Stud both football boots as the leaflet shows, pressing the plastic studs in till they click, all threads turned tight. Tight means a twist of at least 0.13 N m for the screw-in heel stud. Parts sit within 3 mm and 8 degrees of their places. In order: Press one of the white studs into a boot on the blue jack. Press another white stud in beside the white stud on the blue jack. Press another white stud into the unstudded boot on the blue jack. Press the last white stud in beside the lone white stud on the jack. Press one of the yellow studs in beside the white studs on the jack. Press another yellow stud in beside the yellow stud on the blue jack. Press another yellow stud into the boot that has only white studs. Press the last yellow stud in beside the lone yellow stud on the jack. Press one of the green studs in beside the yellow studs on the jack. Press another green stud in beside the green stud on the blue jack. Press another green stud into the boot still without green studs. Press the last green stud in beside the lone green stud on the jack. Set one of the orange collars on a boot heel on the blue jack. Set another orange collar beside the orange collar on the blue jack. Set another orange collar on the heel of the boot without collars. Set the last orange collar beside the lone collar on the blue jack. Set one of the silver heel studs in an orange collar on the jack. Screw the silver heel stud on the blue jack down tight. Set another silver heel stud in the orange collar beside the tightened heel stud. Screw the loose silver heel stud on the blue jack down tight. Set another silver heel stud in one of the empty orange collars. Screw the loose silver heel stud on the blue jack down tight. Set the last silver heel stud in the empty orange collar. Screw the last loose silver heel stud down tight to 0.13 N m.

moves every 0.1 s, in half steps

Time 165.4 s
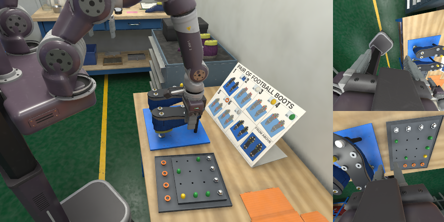C538 R525638398500600501519501402029e496516395 L428587496501600500599500485094e386484464

R486548400
R486552400
R486552400
R486550402
R486552400
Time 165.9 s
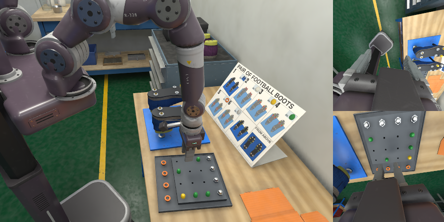C538 R521652372500600501519501402029e501526376 L428587496500600500599500485094e386484464

R486552402
R486554402
R486558418
R488562438
R494552465
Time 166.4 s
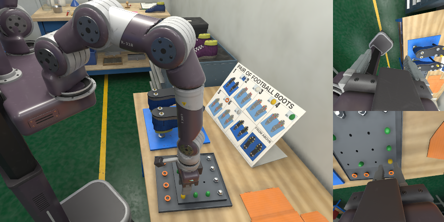C538 R519668351500600501519501402029e502541358 L428587496500600500599500485094e386484464

R497536486
R496518496
R496504500498500500500
hold
hold
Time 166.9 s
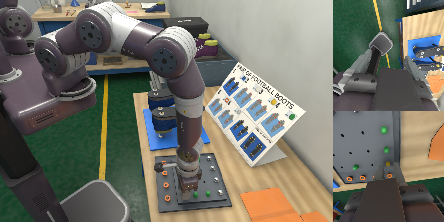C538 R519671350500600500519500402029e503546357 L428587496500600500599500485094e386484464

hold
hold
hold
R498510502
R498520504
R498526504
